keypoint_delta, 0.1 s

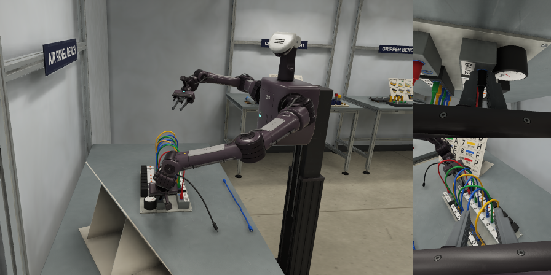R -132 396 1767, -29 47 -83, -95 0 32, 33. L -160 682 1324, -18 70 69, -97 1 -26, 12. Base. Camera 742, 2 30 95, 100 -5 0

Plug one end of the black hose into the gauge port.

R500500500499500500499500500 L500503501514502502491502496 B500500500
